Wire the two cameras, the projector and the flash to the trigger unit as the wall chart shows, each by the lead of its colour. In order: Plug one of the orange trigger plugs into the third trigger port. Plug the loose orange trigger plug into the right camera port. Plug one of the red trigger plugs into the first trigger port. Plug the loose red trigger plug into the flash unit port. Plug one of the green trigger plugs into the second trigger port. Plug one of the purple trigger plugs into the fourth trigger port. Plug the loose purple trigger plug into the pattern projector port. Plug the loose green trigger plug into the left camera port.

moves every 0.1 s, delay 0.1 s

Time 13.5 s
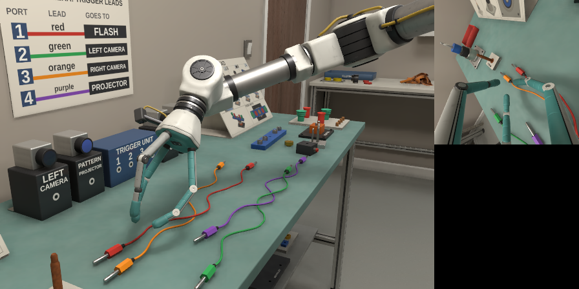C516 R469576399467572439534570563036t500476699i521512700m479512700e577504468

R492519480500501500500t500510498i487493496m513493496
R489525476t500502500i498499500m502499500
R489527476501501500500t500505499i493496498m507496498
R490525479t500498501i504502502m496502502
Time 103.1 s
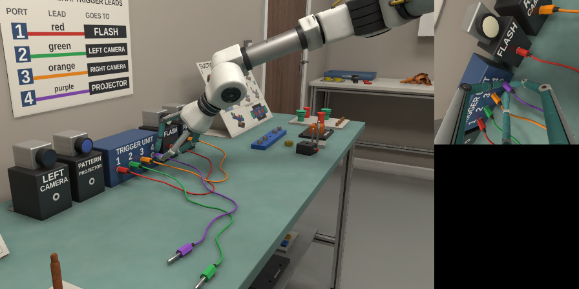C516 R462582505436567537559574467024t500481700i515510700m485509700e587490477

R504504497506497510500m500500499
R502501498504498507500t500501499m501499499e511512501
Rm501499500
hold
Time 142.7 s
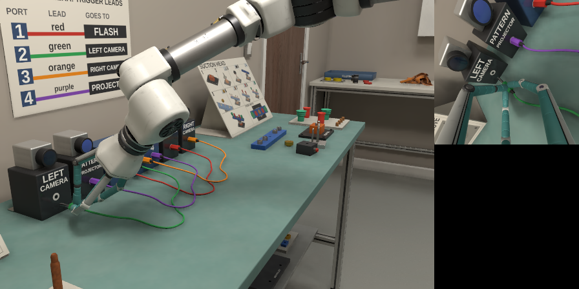C516 R430584429437571530565570469002t500497694i510502698m490502697e543483442

hold
hold
R500498499500501500500
hold
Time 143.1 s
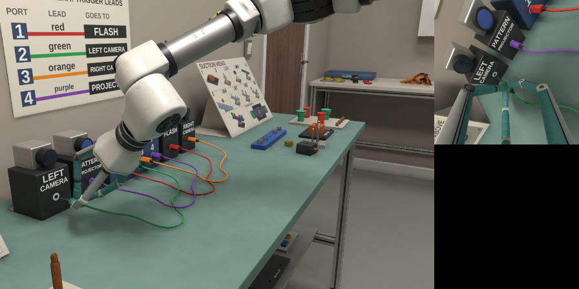C516 R431582429438571533563570467002t500497694i510502698m490502697e542482441

hold
hold
R498499500
R496499501
R494499501500501501500
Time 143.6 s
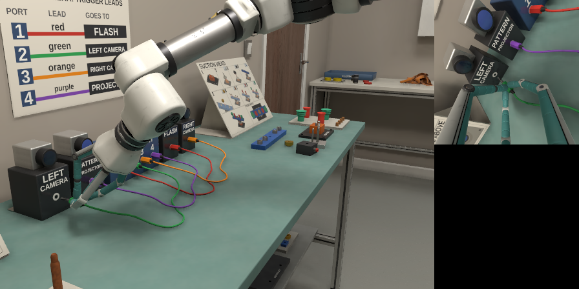C516 R430582429438571533563570466002t500497694i510502698m490502697e542482441

R494499501
R494499502
R494499502
R494499502
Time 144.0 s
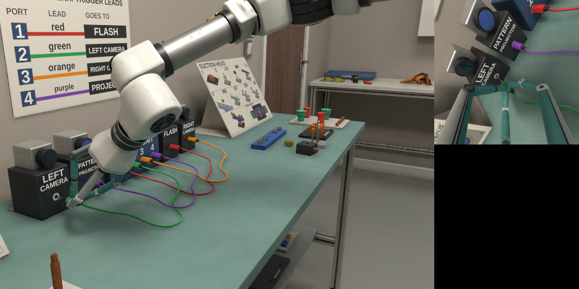C516 R428582430438571534562571466002t500497694i510502698m490502697e542483440

R494499502
R495499502
R495499501
R495499502
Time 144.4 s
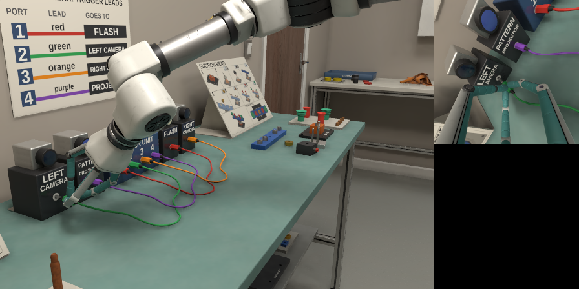C516 R426582431438571534562571466002t500497694i510502698m490502697e541484439

R494499502
R494498502
R494498503
R493498503
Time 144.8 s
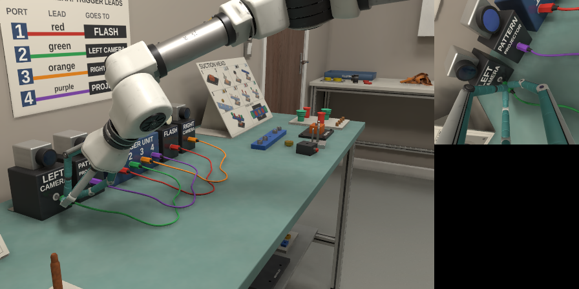C516 R424582432438571533562570466002t500498694i510503698m490503698e541485438

R494498503
R495498503
hold
hold
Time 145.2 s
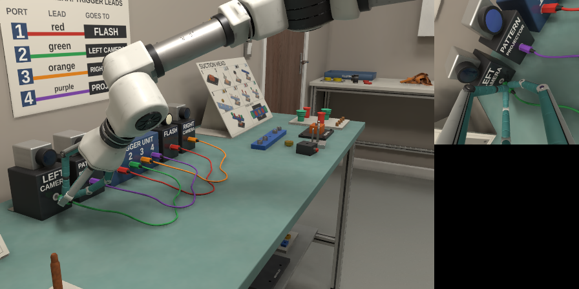C516 R423582433438571533562570466001t500500693i510503698m490503698e540486437

hold
R500498499t500508497i473487487m526487487
R501499499501500501500t500499501i486494494m514494494
R503502498503500504500t500488505i500502500m500502500
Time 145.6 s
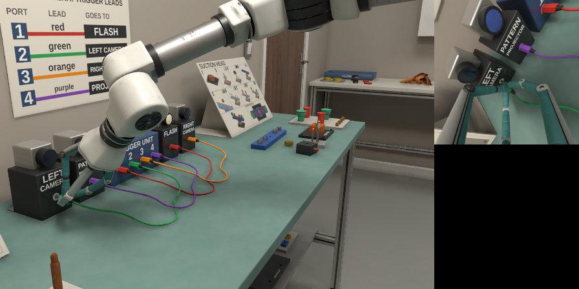C516 R423581433438571533562570466002t500499693i510503698m490503698e540486437

R504505497505500508500t500484507i505506502m495506502
R505507497506499511500t500484505i506507502m494507502
R505507496506499511500t500494502i505507502m495507502e499507498
R504504497t500499500i502503501m498503501e499504498
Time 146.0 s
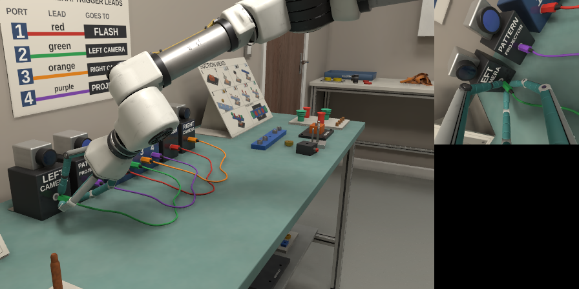C516 R424583433432563536556577470023t500482700i515509699m485509699e541486438

R502501497503500504500i500499500m500499500
Rt500501500
Rt500501500
hold
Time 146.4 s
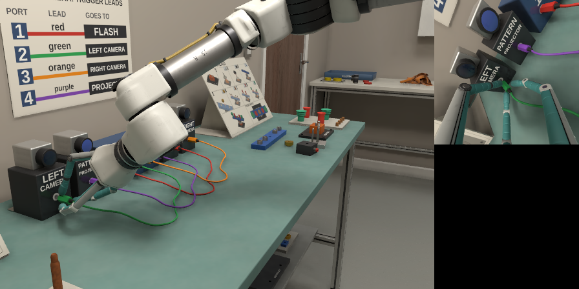C516 R424583432428558538552581472023t500483700i516509700m484509700e540487437

Rm501500500
Rt500506500i495497500m505498500
hold
Rt500502500i495497500m505497500
Rt500500499i495497500m505497500
R499500499t500513495i486492494m513492494
R497499501t500525491i474485487m526485487
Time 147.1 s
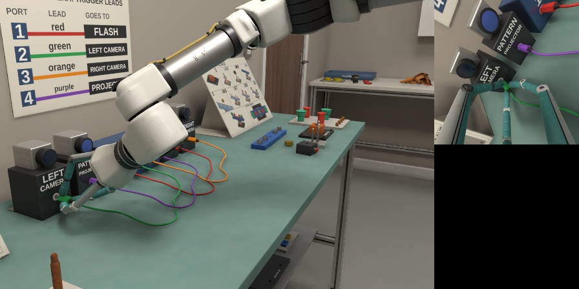C516 R424583432429558538552581472014t500485700i511506700m489507700e540487437

R494499502t500532486i464480479m536479479
R493499503i464479479
R491500504t500527489m536477479
R490500505i464476478
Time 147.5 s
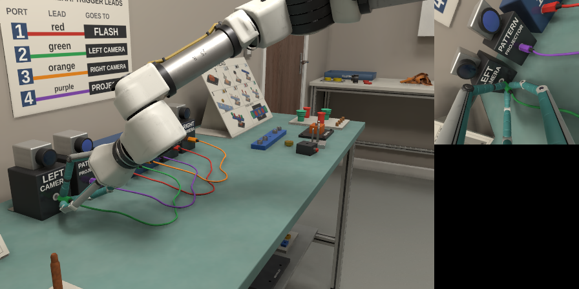C516 R423583433428558538552581472009t500491697i509507700m491508699e540487436

R488501506t500525490
R486501507
R486501508t500526489i464477479m535477479
hold
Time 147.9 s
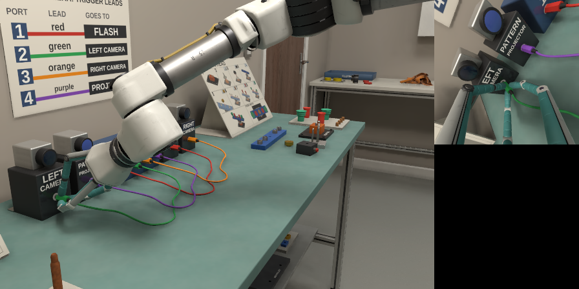C516 R421583434429558538552581472009t500492697i509507700m491508699e539489435

hold
hold
R497501501
R500501500
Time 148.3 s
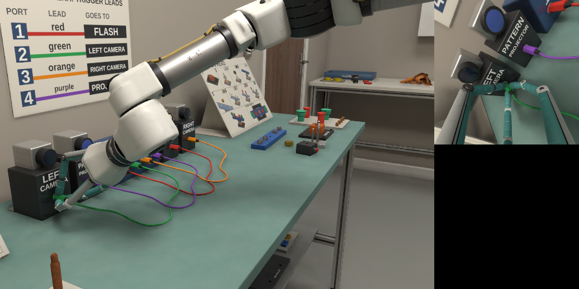C516 R420583434428558538552581472009t500492697i509508700m491509699e539489435

R502501499
R504501498
R504501497
hold
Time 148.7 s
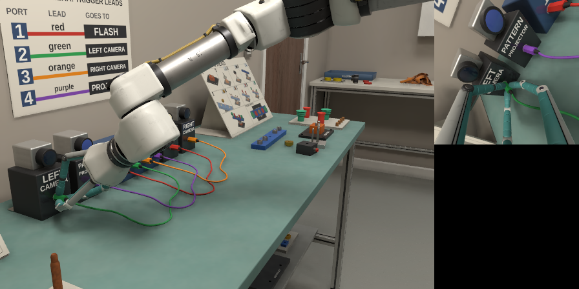C516 R420583434428558539551581473009t500491697i509506700m491507699e540488435

hold
Ri464479479m535479480
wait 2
R501500499t500514495i481489492m519489492
Rt500499500i500500501m500500501
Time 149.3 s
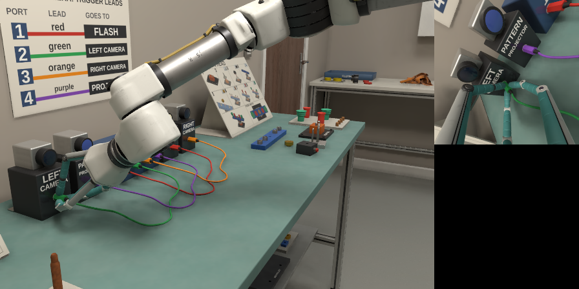C516 R421583434428558539551582473009t500491697i509506700m490507699e540488436

R500500499i501500500m499500500
R501500499t500499500i501501500m499501500
R507497496t500499500i501501499m499501499
R516493491t500498499i502501499m498501499
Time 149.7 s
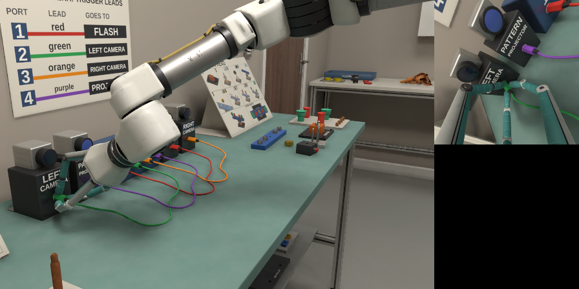C516 R421583434428558538552581473014t500488698i511507700m488508700e540488436

R527484484499500499500t500491500i508505499m493504499e506480515
R537475480t500484501i513507500m488506500e509470519
R545468483499500498500t500481502i515508500m485508500
R550465488499500497500t500484501i513507500m486507500
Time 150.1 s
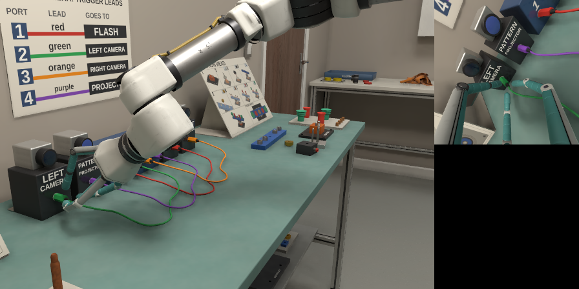C516 R428579430429559538552581472033t500477698i519512699m481512699e542483440

R553465500499501497500t500492501
R555465510499501497500i504502500
R555467518498500497500e536461536
R555469523498500496500e539461534
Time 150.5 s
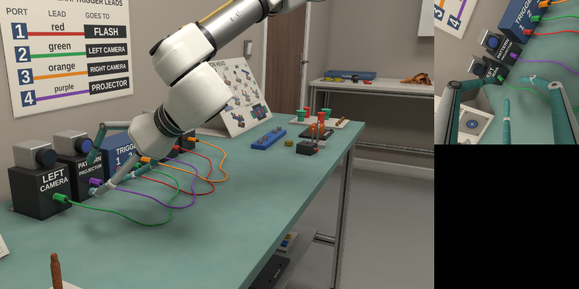C516 R448566430431562537554579471062t500463700i532519699m467519699e553467454

R554470526e542463532
R554471527499500496500e546466531
R554471528499500496500e550467529
R553471527498500496500e554468527
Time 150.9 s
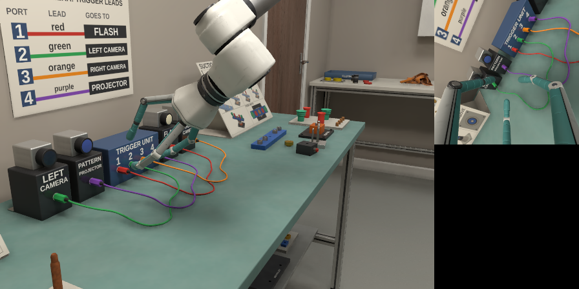C516 R467557439433565536557576469063t500463700i532519699m467519699e568454465

R553471527498501497500e557469524
R552471527498501497500e560470521
R551473526499500497500e560473517
R547474524499500497500e560475514
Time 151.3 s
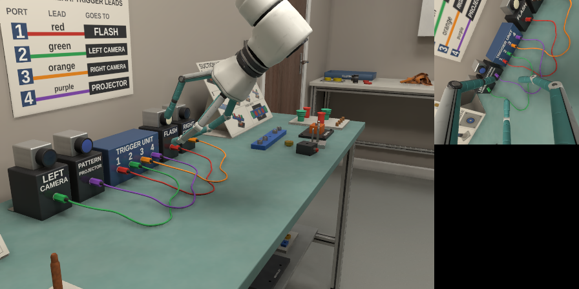C516 R483549448435568535559574468063t500463700i532519699m467519699e583446472

R542477521499500497500e556479510
R535480516e549484507
R526485512499500498500e538490504
R518490508e527493502
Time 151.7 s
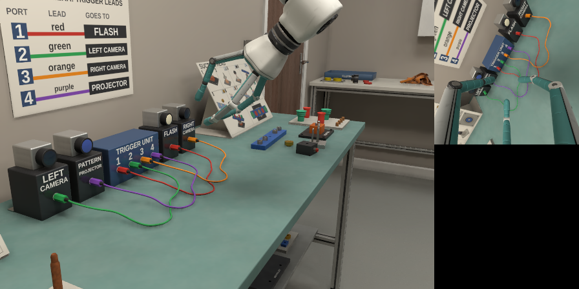C516 R498541456437570533561572467063t500463700i532519699m467519699e602439476

R510494504e516496501
Re509499501
hold
hold
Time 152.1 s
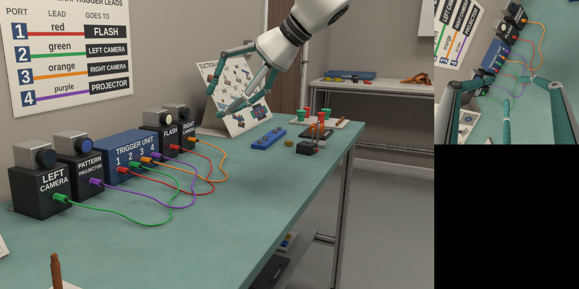C516 R503538458437571533562571467063t500463700i532519699m467519699e608437476

hold
hold
hold
hold
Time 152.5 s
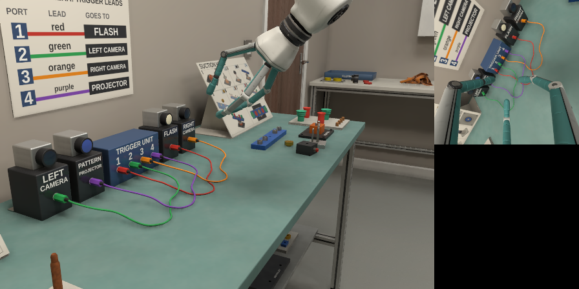C516 R503538458438571533562571466063t500463700i532519699m467519699e608437476

hold
hold
hold
hold
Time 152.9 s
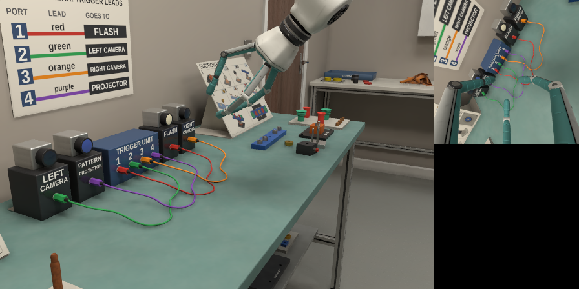C516 R503538458438571533562571466063t500463700i532519699m467519699e608437476

done
